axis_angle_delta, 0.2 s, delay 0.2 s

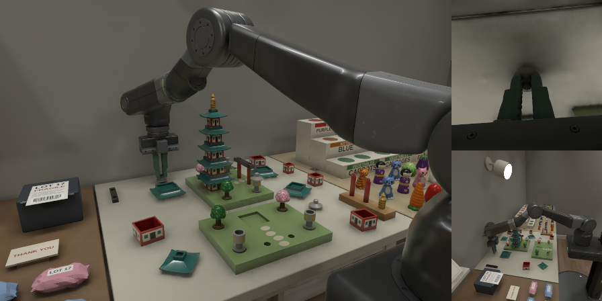R 787 193 27, 0 0 -100, 0 -100 0, 11. Base. Camera -72 392 333, 86 -43 -26, -45 -89 -2

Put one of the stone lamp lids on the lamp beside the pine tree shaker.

position: -5.0 1.1 3.9; rotation: 0.63 -0.78 0.03 0.1; gripper: 0.7
base: 0.0 0.0 0.0
